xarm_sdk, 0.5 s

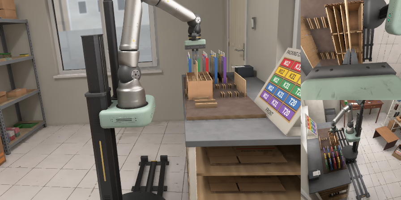R 378 218 1058, 0 -3 -100, -100 0 0, 2. Base. Camera 298 -1296 1251, -12 96 -25, 99 11 -7
arm.set_servo_cartesian([377.7, 217.7, 1058.4, -179.9, -1.9, -89.8])
arm.set_gripper_position(13)
base.move(0.0, 0.0, 0.0)

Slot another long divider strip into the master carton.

arm.set_servo_cartesian([377.4, 216.9, 1028.5, -180.0, -0.8, -89.8])
arm.set_gripper_position(0)
